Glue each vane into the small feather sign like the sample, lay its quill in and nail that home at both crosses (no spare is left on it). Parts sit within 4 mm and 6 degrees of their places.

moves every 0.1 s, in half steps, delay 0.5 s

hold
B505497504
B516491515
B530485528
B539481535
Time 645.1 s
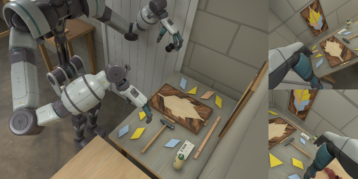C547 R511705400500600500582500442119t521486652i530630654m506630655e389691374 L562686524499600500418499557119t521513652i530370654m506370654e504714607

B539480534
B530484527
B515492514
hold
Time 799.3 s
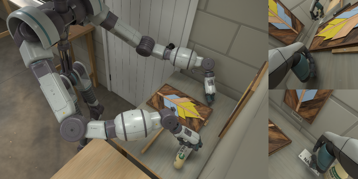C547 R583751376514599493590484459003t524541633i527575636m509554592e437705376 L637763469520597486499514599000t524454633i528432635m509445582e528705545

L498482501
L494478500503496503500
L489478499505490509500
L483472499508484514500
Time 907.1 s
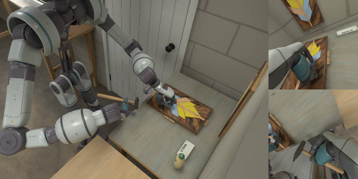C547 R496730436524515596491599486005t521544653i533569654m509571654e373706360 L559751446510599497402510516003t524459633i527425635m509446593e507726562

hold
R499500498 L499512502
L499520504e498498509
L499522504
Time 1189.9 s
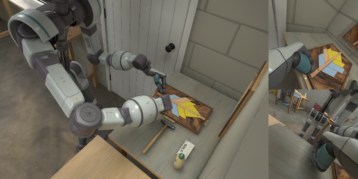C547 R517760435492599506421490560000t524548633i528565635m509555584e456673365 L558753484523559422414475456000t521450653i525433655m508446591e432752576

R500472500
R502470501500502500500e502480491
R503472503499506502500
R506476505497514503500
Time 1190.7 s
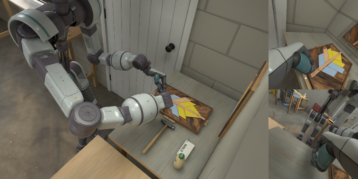C547 R517753435492599506422490562000t524548633i528565635m509555585e456670364 L557753484523559422414475456000t521450653i525433655m509446591e432752576

R519486515493534511500e504490501
R519486515493534512500e507492502
R518490518494534514500
R522488517492534515500
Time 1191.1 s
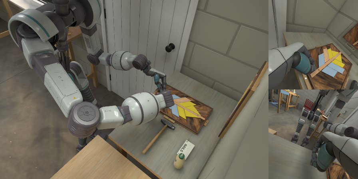C547 R519749437488599503437490577000t524548633i528565635m509555585e455669363 L558753484523559422414475456000t521450653i525433655m509446591e432752576

R522488517494534516500
R522490517496532516500
R522492517497532518500
R524492518497532518500e511496509
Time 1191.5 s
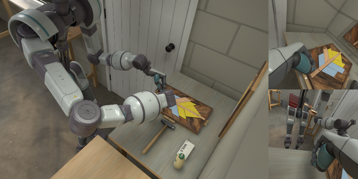C547 R523746440479598501460490591000t524548633i528565635m509555585e457667363 L557753484523559422414475456000t521450653i525433655m509446591e432752576

R524492518497532518500e511496507
R524492518499532517500e509500508
R522496517501532518500e506508507
R524496516502532520500e504508507
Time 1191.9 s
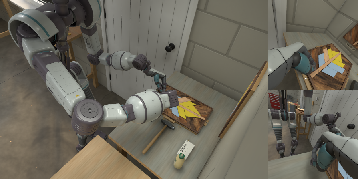C547 R527743444467594504485491598000t524548633i528565635m509555585e459667365 L558753484523559422414475456000t521450653i525433655m509446591e432752576

R524498516504532520500e504510507
R524498518503530518500
R524496518506530519500t500502499
R524498518508532519500m500500499
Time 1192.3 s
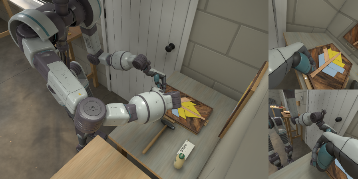C547 R532741448456589511510492599000t524548633i528565635m509555585e461667367 L558753484523559422414475456000t521450653i525433655m509446591e432752576

R524500516508532519500t501503499i501498499m500500498
R524500516508530519500i501497499m500500497
R522502517510530518500e494518500
R522502518513530517500i500498499e489520499
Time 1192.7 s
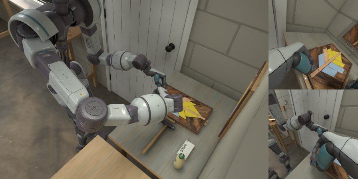C547 R537740453447581525533493594000t524548633i528565635m509555585e462670369 L558753484523559422414475456000t521450653i525433655m509446591e432752576

R522504517513532517500t500503499i500497499e485524498
R522504517513532517500m500500499e481534499
R522504517515530516500e476546503
R522508518517530516500i501497498e472552504
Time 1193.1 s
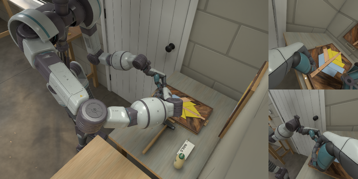C547 R542740457444571542554494584000t524549633i528564635m509555582e461674370 L557753484523559422414475456000t521450653i525433655m509446591e432752576

R522506518519530513500e470552505
R522506518519530513500e465558508
R523508520519530513500e462564513
R524508524520532511500e464568519
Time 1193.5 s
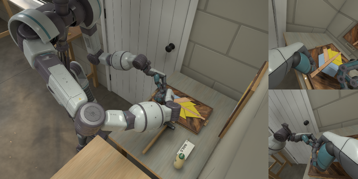C547 R546740462447559561572495569000t524549633i528564636m509555581e458681370 L557753484523559422414475456000t521450653i525433655m508446591e432752576

R524508524522532510500e462564520
R519508522521530508500e460562520
R516508520523530508500e455570526
R516508520523530508500e455570530
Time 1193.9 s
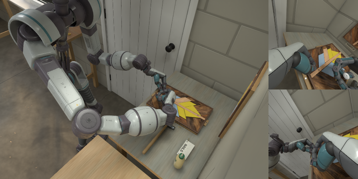C547 R552740467456544578586495551000t524548633i529564636m509555581e452692372 L558753484523559422414475456000t521450653i525433655m509446591e432752576

R514508519521526506500i500496498e460560528
R511504516516520504500e471546528
R507506510511514501500
Ri501497498
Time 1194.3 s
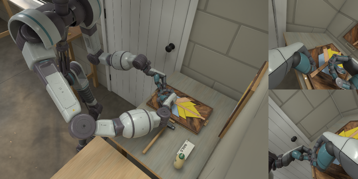C547 R557741472473528592595496530000t524548633i529565636m509555581e443706377 L558753484523559422414475456000t521450653i525433655m508446591e432752576

Rt501503499m500500501
Rm500500502
R500500500i500497498m500500503
R496500495496500499500
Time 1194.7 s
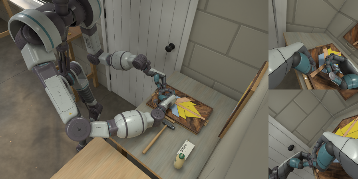C547 R560742475486516598599496515000t524548633i528565636m509555581e437716382 L558753484523559422414475456000t521450653i525433655m508446591e432752576

R489498483486498496500m500500502
R480494468479496492500
R475494459471494488500
R471496459467492487500
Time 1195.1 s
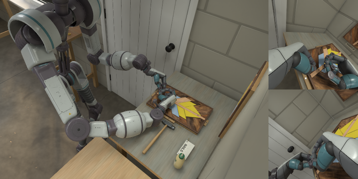C547 R561742475487516598599496514000t524548634i528565636m509555583e436716383 L558753484523559422414475456000t521450653i525433655m508446591e432752576

R471494459467492487500
R470496457467492487500e488440445
R470498455467492487500m500500499e488438445
R470498455467492487500i501496498
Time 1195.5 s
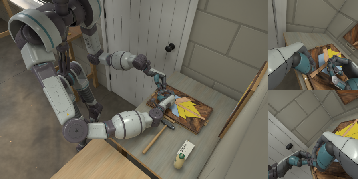C547 R557742470486530594598493517000t524548634i528565636m509555585e434710375 L558753484523559422414475456000t521450653i525433655m508446591e432752576

R470502455467492487500t501504498m500500498
R470502457467492487500m500500497
R468504457467492487500
R469506459467494487500t500504498e485440465
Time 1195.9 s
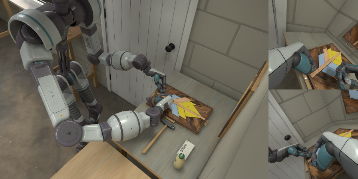C547 R551742460486554583596488524000t524548634i528565636m509555585e431698363 L558753484523559422414475456000t521450653i525433655m508446591e432752576

R472508460467494487500
R475508464467492487500
R473514466466492489500
R476514469466492489500
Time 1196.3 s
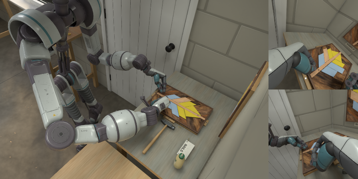C547 R544744450489573567593485533000t524548634i528565636m509555582e427687354 L558753484523559422414475456000t521450653i525433655m508446591e432752576

R477516473467492487500
R481518478467494487500
R485518484467494487500t501503499
R488520489467492489500m500500501e503490497
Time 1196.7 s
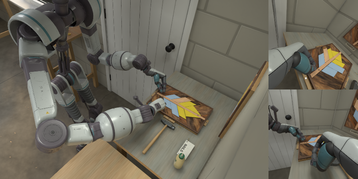C547 R539747440494588546590485541000t523548634i528565636m509555581e424675348 L557753484523559422414475456000t521450653i525433655m508446591e432752576

R489524493469492488500m500500502e502500501
R494520495474494489500i500497498m500500503e501508502
R495516497483498492500
R497516497491500497500
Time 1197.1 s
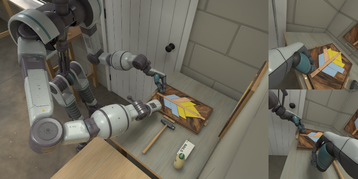C547 R535751434502597523586486549000t523548634i528565636m509555581e423670345 L557753484523559422414475456000t521450653i525433655m508446591e432752576

R499516496
R499520498
R498522501
R500516500
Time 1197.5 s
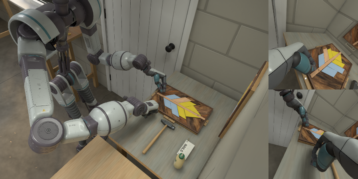C547 R534756432509599506583489554000t524548634i528565636m509555584e423671346 L557753484523559422414475456000t521450653i525433655m509446591e432752576

R499508498
R499502498
hold
hold
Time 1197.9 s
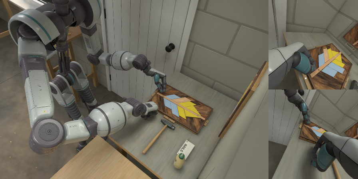C547 R533760432510599504583490554000t524548634i528565636m509555584e422673346 L558753484523559422414475456000t521450653i525433655m509446591e432752576

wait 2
Rt500502499m500500501
Rm500500502
Ri500498499m500500502
Rm500500502
Rm500500502
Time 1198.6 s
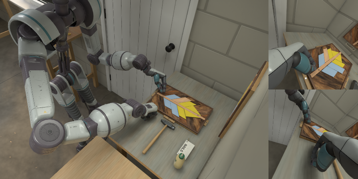C547 R533761432510599504583490554000t524548634i528565636m509555584e422674346 L558753484523559422414475456000t521450653i525433655m508446591e432752576

Rt501502499m500500502
R500498500
R500486500
R501476502
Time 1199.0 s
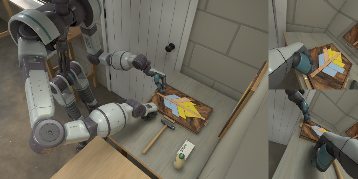C547 R533761432510599504583490554000t523548634i528565636m509555586e422674346 L558753484523559422414475456000t521450653i525433655m508446591e432752576

R501470504
R502472506502500501500
R502474506507502504500
R504478507514504506500
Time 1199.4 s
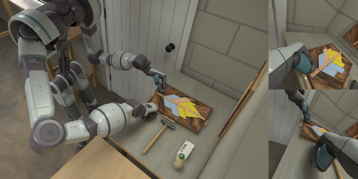C547 R533759432510599504583490554000t524548634i528565636m509554588e422673346 L558753484523559422414475456000t521450653i525433655m509446591e432752576

R505478511523508508500
R506476515530510510500e503486497
R507476517533510511500e504488499
R510476518533510513500
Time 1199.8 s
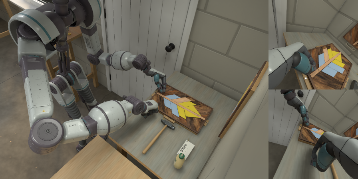C547 R534753433509599506584490553000t524548634i528565636m509554588e422671345 L558753484523559422414475456000t521450653i525433655m508446591e432752576

R509480522533510513500
R509480524531512512500
R507480525531512512500
R508480527533510511500
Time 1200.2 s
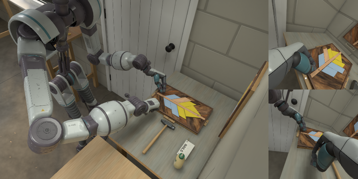C547 R535748437503597525588486545000t524548634i528565636m509554588e423668345 L558753484523559422414475456000t521450653i525433655m508446591e432752576

R509480529533510511500
R510482533533512511500
R511480536533512511500
R511480538533510511500
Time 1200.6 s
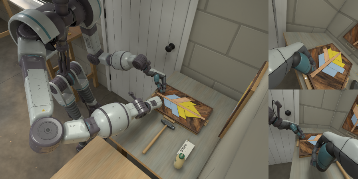C547 R536743443496588547593486535000t524548634i528565636m509554588e423671346 L558753484523559422414475456000t521450653i525433655m508446591e432752576

R511482536533510511500e500536515
R508486535533512511500e498538515
R508486533533512511500
R506486536533510513500
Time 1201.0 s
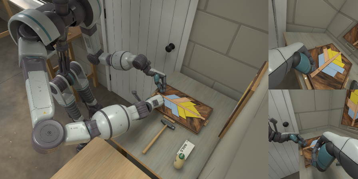C547 R538738451493574567596487524000t524548634i528565636m509554588e422678348 L558753484523559422414475456000t521450653i525433655m509446591e432752576

R509484537531510512500
R509484537530510510500
R507488531526510509500
R505492524519508507500
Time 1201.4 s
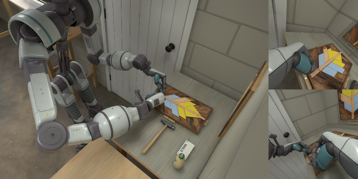C547 R540734459493555583599491513000t524548634i528565636m509554588e422686352 L558753484523559422414475456000t521450653i525433655m509446591e432752576

R502494512509504503500
hold
hold
hold
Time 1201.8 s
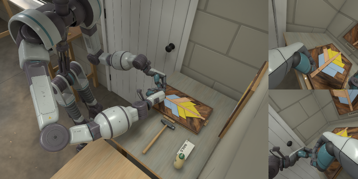C547 R542730467496536593600498505000t524548634i528565636m509554588e421696357 L558753484523559422414475456000t521450653i525433655m508446591e432752576

R498500488491498497500
R495498476481494493500
R492494467474490489500
R490496465471488488500
R491496463467488489500e508434471
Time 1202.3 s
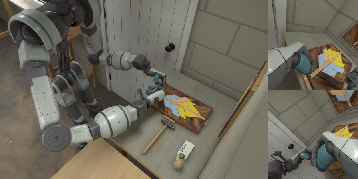C547 R542729469497532595600500504000t524548634i528565636m509554588e421697358 L558753484523559422414475456000t521450653i525433655m509446591e432752576

R491500461467490489500e510430470
R490500459467490489500e505436474
R488508460467488489500e500448479
R490502459467488487500e501452483
